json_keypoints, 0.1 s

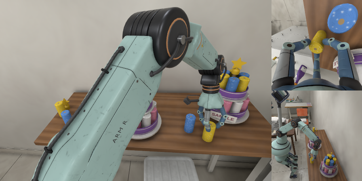R 373 -399 83, -28 -9 -96, 83 -53 -19, 38, tips 0 -27 146, 24 13 146, -23 13 147. Base. Camera -82 -164 559, 83 12 -55, 10 -99 -7
{"arm": {"points": [406.2, -388.0, 198.1, 348.7, -383.9, 88.9, 396.5, -414.7, 77.9], "thumb": [0.0, -27.3, 146.4], "index": [23.6, 13.1, 146.3], "middle": [-23.1, 13.3, 146.6]}, "base": [0.0, 0.0, 0.000]}

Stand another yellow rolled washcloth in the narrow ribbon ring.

{"arm": {"points": [406.2, -388.0, 204.1, 355.3, -388.2, 93.4, 389.9, -410.4, 85.5], "thumb": [0.0, -10.5, 139.5], "index": [2.9, 2.5, 136.7], "middle": [-3.1, 1.9, 136.1]}, "base": [0.0, -0.1, 0.000]}
